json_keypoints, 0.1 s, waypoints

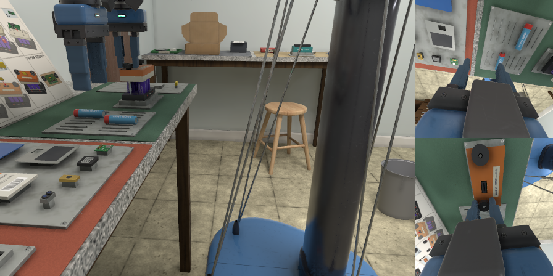R 434 47 910, 0 0 -100, -99 -13 0, 25. L 423 273 906, 0 0 -100, 1 -100 0, 58. Base. Camera 156 806 1001, 10 -93 -35, -99 -11 0
{"right": {"points": [433.3, 47.5, 1029.6, 456.2, 49.9, 909.7, 411.6, 44.3, 909.5]}, "left": {"points": [423.5, 272.7, 1025.8, 423.8, 233.5, 905.9, 422.7, 311.7, 905.8]}, "base": [0.0, 0.0, 0.000]}

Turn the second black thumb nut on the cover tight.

{"right": {"points": [433.5, 48.2, 1030.4, 449.0, 38.0, 910.5, 419.2, 57.2, 910.3]}, "left": {"points": [423.2, 273.0, 1026.0, 423.8, 234.1, 906.0, 422.4, 312.3, 906.1]}, "base": [-0.1, -0.5, 0.000]}
